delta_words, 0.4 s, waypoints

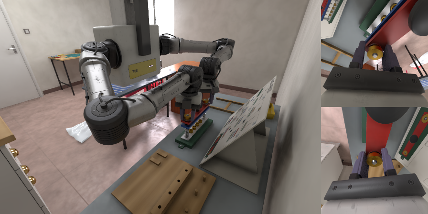R 101 335 549, 0 100 0, 94 0 -34, 31. L 215 336 693, 0 100 0, -99 0 13, 39. Base. Camera 472, -2 47 88, 100 4 0

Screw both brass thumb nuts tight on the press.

R open 12 L right 0 tipaway 0 close 1 B500500500
